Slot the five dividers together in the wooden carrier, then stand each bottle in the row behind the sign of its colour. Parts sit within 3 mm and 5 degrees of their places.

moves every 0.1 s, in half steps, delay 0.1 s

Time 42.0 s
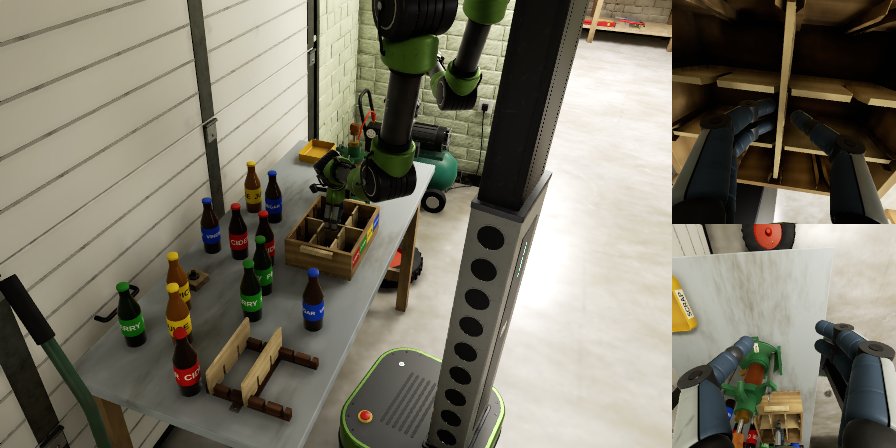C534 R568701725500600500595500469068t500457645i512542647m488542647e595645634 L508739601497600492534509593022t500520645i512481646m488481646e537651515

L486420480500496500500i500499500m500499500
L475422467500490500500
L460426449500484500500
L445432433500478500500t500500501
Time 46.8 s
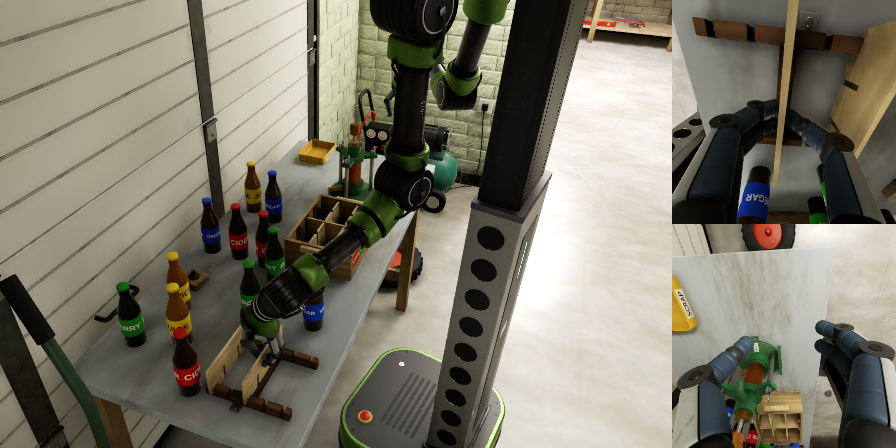C534 R568701725500600500595500469068t500457645i512542647m488542647e595645634 L468739467499600500406499535000t500507645i512489646m488489646e546651512

L501356502499532498500i500519490
L502340512499548496500
L501338532497566497500
L500348558497578497500
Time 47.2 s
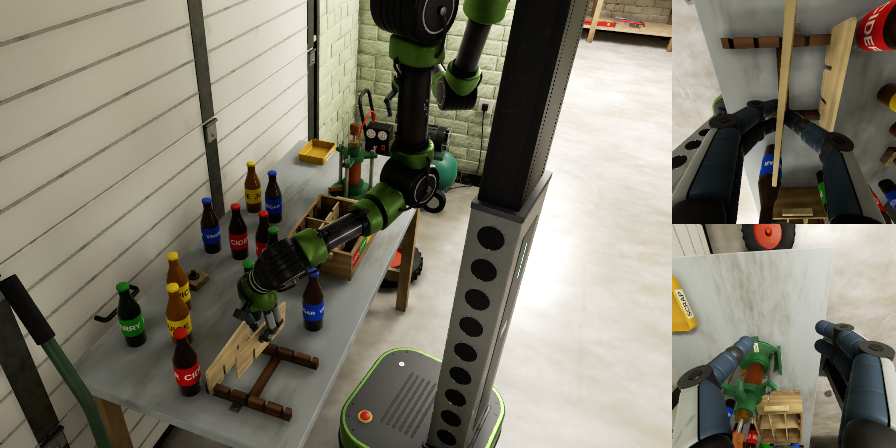C534 R568701725500600500595500469068t500457645i512542647m488542647e595645634 L468716469500600499416501553000t500506645i512489646m488489646e549651514

L501374596496586495500
L504404626496592495500
L512436653496596495500
L521460665497598497500
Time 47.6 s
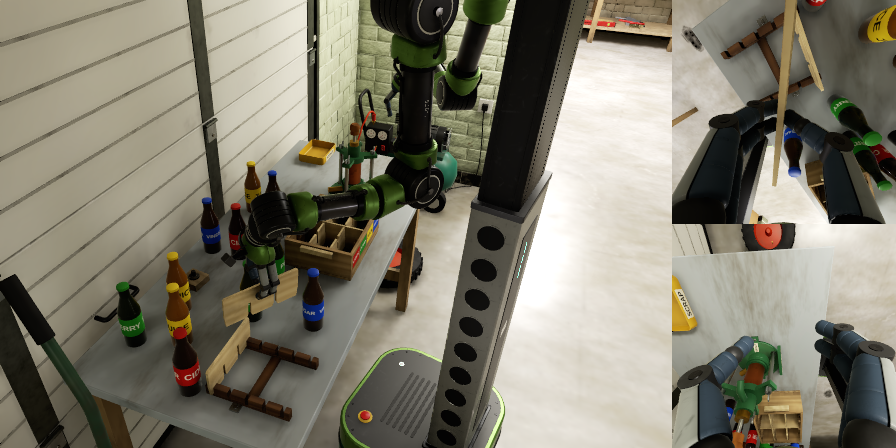C534 R568701725500600500595500469068t500457645i512542647m488542647e595645634 L468699485501600495449505586000t500506645i512489646m488489646e552650513

L529476670497598497500
L536486672497596497500
L541492673497592499500
L545496671499584498500
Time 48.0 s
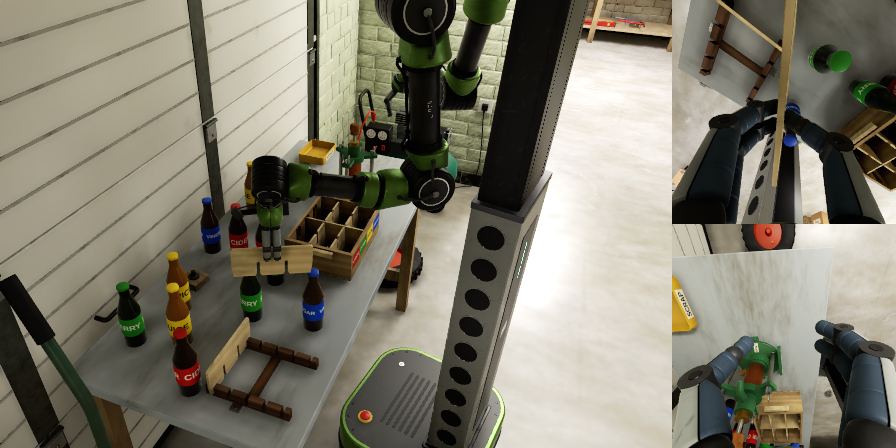C534 R568701725500600500595500469068t500457645i512542647m488542647e595645634 L473696512499600491497509600000t500506645i512489646m488489646e559649509

L551500671500572500500
L553502670500558500500
L556506669502538499500
L560508668t500477486i500520490
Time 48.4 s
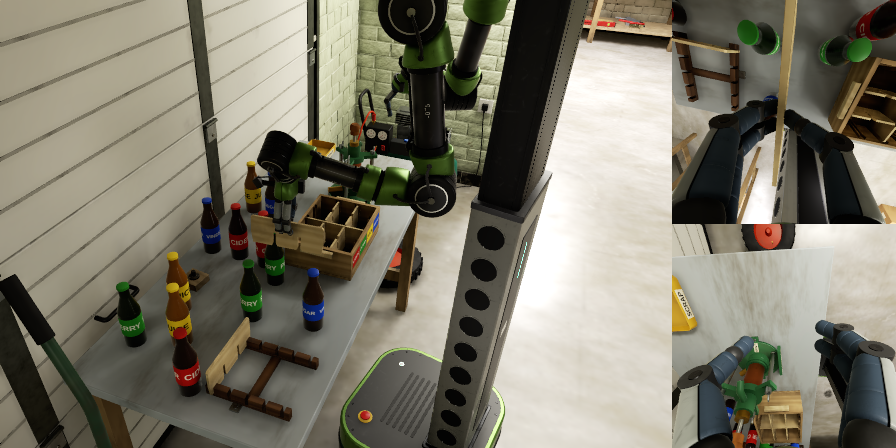C534 R568701725500600500595500469068t500457645i512542647m488542647e595645634 L480696538496599490530510595000t500506645i512489646m488489646e559649502

L564514666
L570518664
L575528660
L578542652
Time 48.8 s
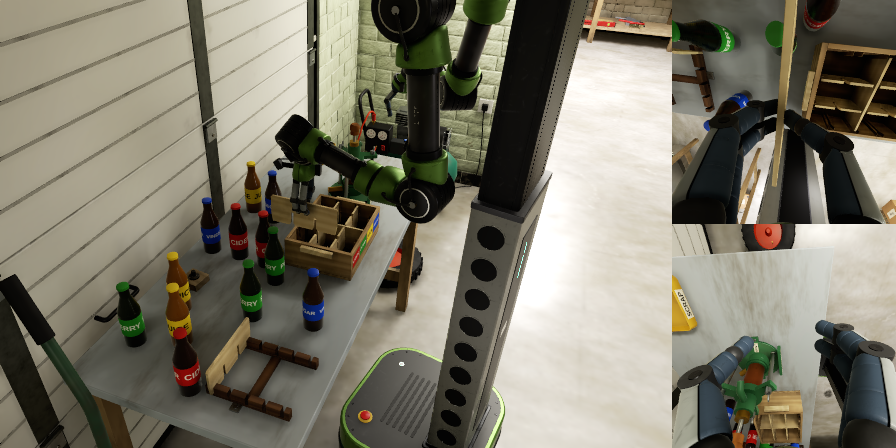C534 R568701725500600500595500469068t500457645i512542647m488542647e595645634 L490698563496599491534510594000t500506645i512489646m488489646e553650497

L574568635
L567592612
L548602576
L531596544
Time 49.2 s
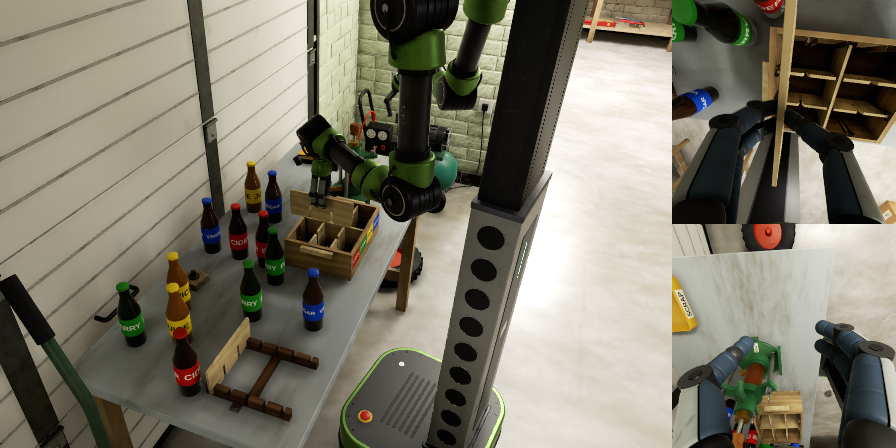C534 R568701725500600500595500469068t500457645i512542647m488542647e595645634 L501710582497600491534510594000t500506645i512489646m488489646e546651500

L516568520503500501500
hold
hold
hold
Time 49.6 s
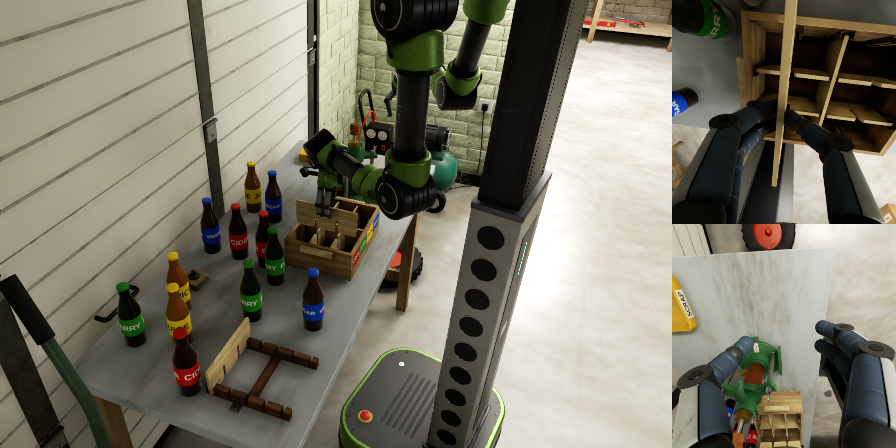C534 R568701725500600500595500469068t500457645i512542647m488542647e595645634 L502718585496600492534509594000t500506645i512489646m488489646e545651500

hold
hold
L501514502501500497500t500478487m500522489
L501530504500500496500
L501548504
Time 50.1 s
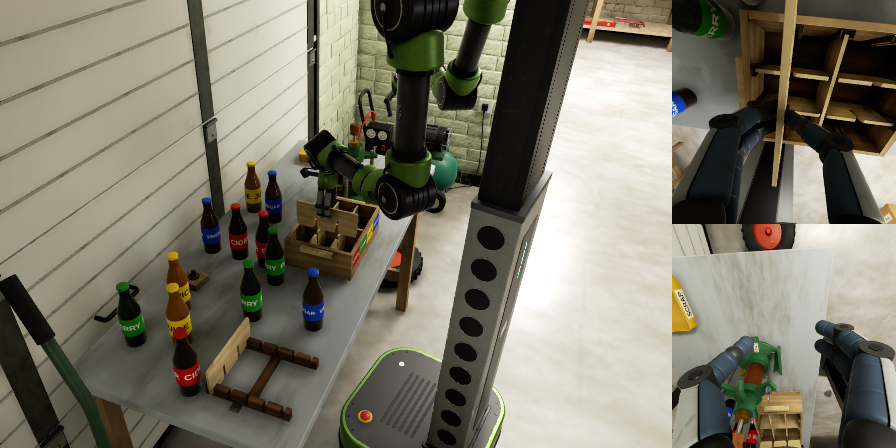C534 R568701725500600500595500469068t500457645i512542647m488542647e595645634 L503720585497600492534509594000t500506645i512489646m488490646e545651501

L501560502
L500570500
L502576499
L501578497
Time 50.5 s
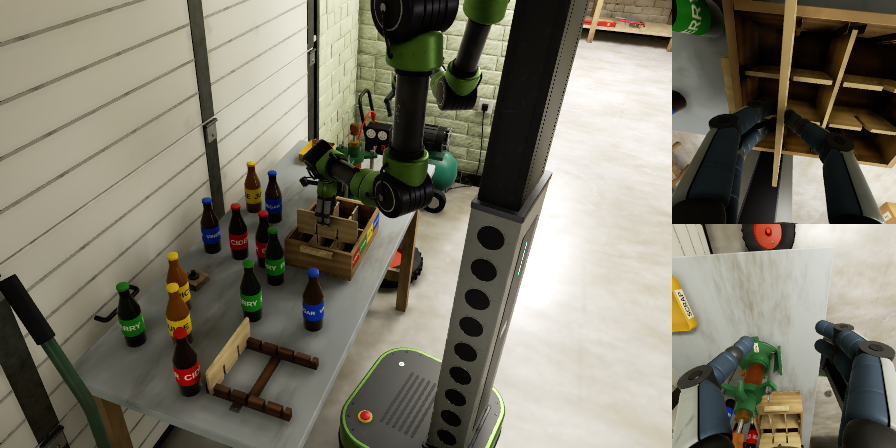C534 R568701725500600500595500469068t500457645i512542647m488542647e595645634 L503729586498600492534508594000t500506645i512489646m488490646e543651504

L501576497
L501564497
L501552497
L501534497
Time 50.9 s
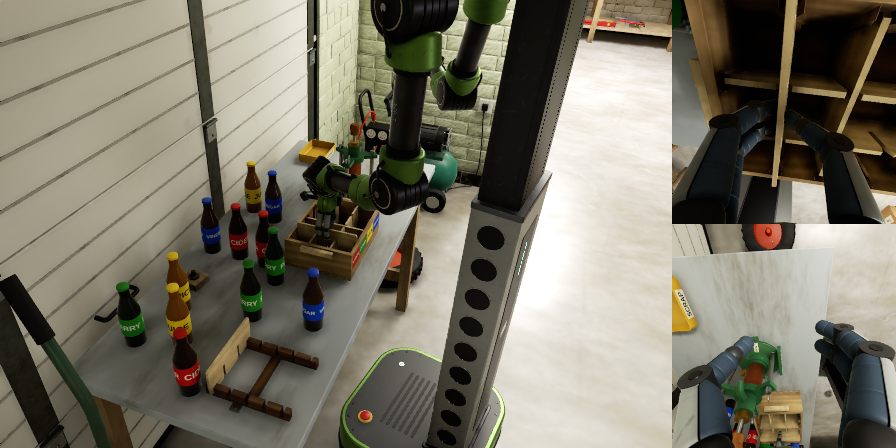C534 R568701725500600500595500469068t500457645i512542647m488542647e595645634 L503741586498600492534509594000t500506645i512489646m488490646e541651507

L499522498
hold
L501504497
hold
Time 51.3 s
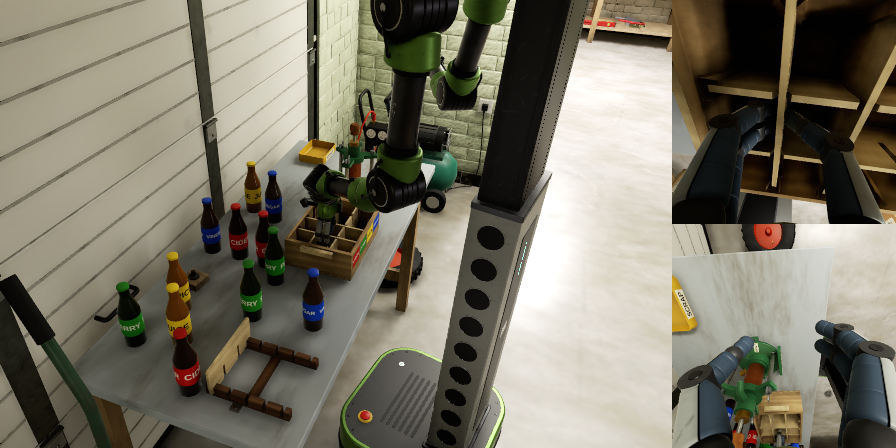C534 R568701725500600500595500469068t500457645i512542647m488542647e595645634 L503744586498600492534508594000t500506645i512489646m488489646e541651508

hold
R499498498 L501500497t500489494i500511495m500512495
Lt500501500i500501500m500501500
L501498497t500501500i500499500m500499500
L501496497t500502500i500497500m500497500
L501482497t500503500i500496500m500496500
L500462496t500510500i500492500m500492500
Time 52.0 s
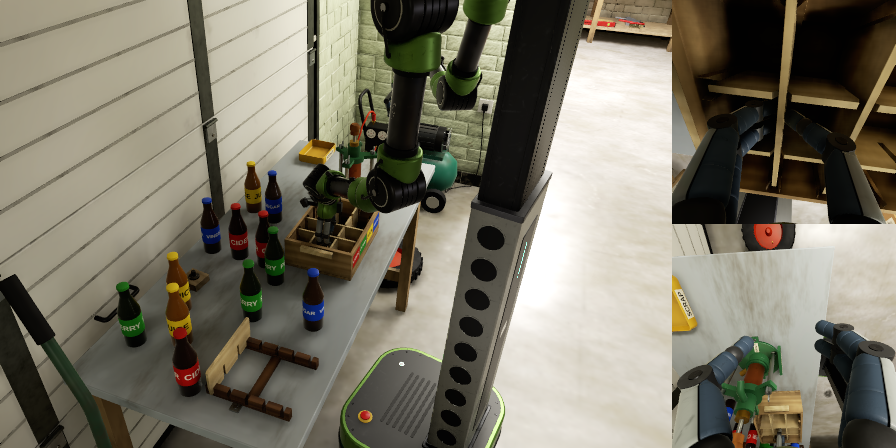C534 R568701725500600500595500469068t500457645i512542647m488542647e595645634 L503744586498600492534508594005t500509645i512487646m488487647e541651507

L497428493t500512500i500491500m500492500
L493398481500496500500i500495500m500495500
L480382456502486499500
L466382425502474499500
